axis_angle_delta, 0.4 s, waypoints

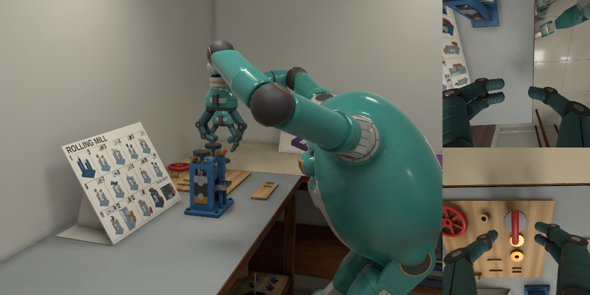R 451 -461 914, 0 1 -100, -98 22 0, 61, tips 0 -40 145, 12 39 146, -12 39 147. L 411 210 1076, 0 1 -100, -93 36 1, 34, tips 0 26 130, 12 -25 130, -12 -25 130. Base. Camera 313 1592 1369, 7 -97 -22, -100 -7 -1

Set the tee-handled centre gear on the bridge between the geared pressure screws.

right position: 0.2 -0.3 -4.7; rotation: -0.18 -0.05 -0.98 2.7; gripper: 6.1; thumb: 0.0 0.0 0.0; index: 0.0 0.0 0.0; middle: 0.0 0.0 0.0
left position: 0.0 0.0 0.0; gripper: 3.4; thumb: 0.0 0.0 0.0; index: 0.0 0.0 0.0; middle: 0.0 0.0 0.0
base: 0.0 0.0 0.0
